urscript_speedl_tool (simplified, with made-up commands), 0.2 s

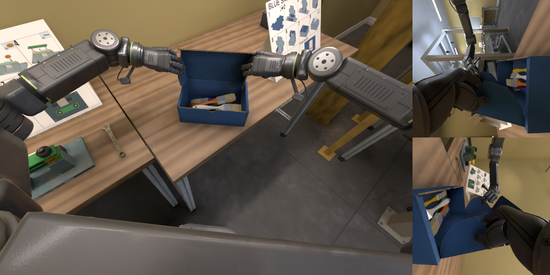R 131 335 459, -31 63 72, -95 -28 -16, 0, tips 13 33 103, 19 44 104, 5 44 104, -8 36 47, -18 35 43. L -84 338 473, 61 60 52, -77 30 56, 0, tips 12 -34 103, 21 -46 104, 5 -44 104, -8 -36 47, -18 -35 43. Base. Head 6 57. Camera 512, 0 84 54, 100 0 0

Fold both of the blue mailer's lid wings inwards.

right: speedl(in_tool([0.046, 0.002, -0.007, -0.64, 0.12, -0.41]), a=5)
right: rq_move(255)
right: set_thumb([0.000, 0.000, 0.000])
right: set_index([0.003, 0.008, 0.003])
right: set_middle([-0.002, 0.009, 0.005])
right: set_ring([0.000, 0.000, 0.000])
right: set_little([0.000, 0.000, 0.000])
left: speedl(in_tool([0.090, -0.005, 0.010, 0.30, -0.01, 0.16]), a=5)
left: rq_move(255)
left: set_thumb([0.002, 0.005, 0.003])
left: set_index([0.000, 0.000, 0.000])
left: set_middle([0.000, -0.004, 0.005])
left: set_ring([0.000, 0.000, 0.000])
left: set_little([0.000, 0.000, 0.000])
set_base([0.000, 0.000, 0.00])
set_head([0.00, 0.00])
